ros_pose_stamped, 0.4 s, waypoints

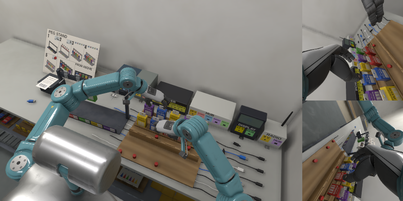R 491 -114 232, 41 3 -91, 0 100 3, 56, tips 15 11 125, 21 82 125, 4 82 126. L 623 -1 229, 34 1 -94, -30 95 -10, 56, tips 15 -12 124, 21 -82 126, 4 -82 125. Base. Camera -26 -284 948, 64 31 -70, 48 -88 5
right_pose: {position: {x: 0.4915, y: -0.1141, z: 0.2318}, orientation: {x: 0.005, y: 0.978, z: 0.014, w: 0.209}}
right_gripper: {position: 0.0561}
right_thumb: {thumb_x: 0.0153, thumb_y: 0.0110, thumb_z: 0.1248}
right_index: {index_x: 0.0206, index_y: 0.0820, index_z: 0.1252}
right_middle: {middle_x: 0.0039, middle_y: 0.0822, middle_z: 0.1256}
left_pose: {position: {x: 0.6229, y: -0.0007, z: 0.2286}, orientation: {x: -0.159, y: 0.972, z: -0.025, w: 0.172}}
left_gripper: {position: 0.0558}
left_thumb: {thumb_x: 0.0150, thumb_y: -0.0116, thumb_z: 0.1244}
left_index: {index_x: 0.0211, index_y: -0.0824, index_z: 0.1258}
left_middle: {middle_x: 0.0044, middle_y: -0.0824, middle_z: 0.1253}
base: {forward: 0.0000, left: 0.0000, turn_left: 0.000}

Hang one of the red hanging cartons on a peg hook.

right_pose: {position: {x: 0.4913, y: -0.1141, z: 0.2319}, orientation: {x: 0.005, y: 0.978, z: 0.015, w: 0.209}}
right_gripper: {position: 0.0567}
right_thumb: {thumb_x: 0.0155, thumb_y: 0.0109, thumb_z: 0.1248}
right_index: {index_x: 0.0205, index_y: 0.0815, index_z: 0.1252}
right_middle: {middle_x: 0.0040, middle_y: 0.0815, middle_z: 0.1257}
left_pose: {position: {x: 0.6255, y: -0.0685, z: 0.1460}, orientation: {x: -0.032, y: 0.979, z: -0.027, w: 0.199}}
left_gripper: {position: 0.0562}
left_thumb: {thumb_x: 0.0151, thumb_y: -0.0113, thumb_z: 0.1244}
left_index: {index_x: 0.0210, index_y: -0.0826, index_z: 0.1258}
left_middle: {middle_x: 0.0044, middle_y: -0.0824, middle_z: 0.1252}
base: {forward: 0.0000, left: 0.0003, turn_left: 0.000}
